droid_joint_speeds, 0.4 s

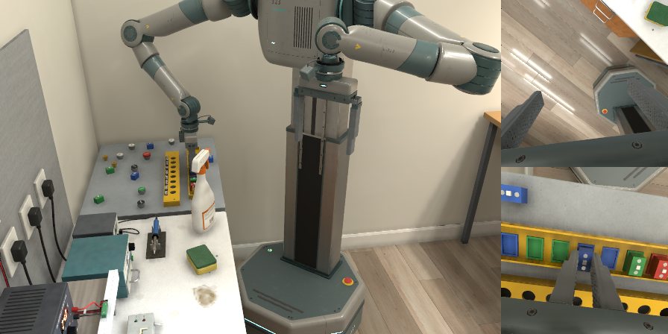R joints 46 67 -124 121 19 -49 -41, 211 -388 35, 0 0 -100, 75 66 0, 19. L joints 74 57 -66 122 88 -103 63, 502 304 443, 0 0 -100, 0 -100 0, 128. Torso joints 931. Base. Camera 1478 745 948, -73 -49 -48, -55 83 -1

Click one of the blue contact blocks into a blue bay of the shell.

[-0.07, -0.08, 0.02, -0.14, -0.03, 0.07, 0.04, 1.00, 0.00, -0.01, 0.00, -0.01, 0.00, 0.00, 0.00, 0.00, 0.000, 0.000, 0.000, 0.000]
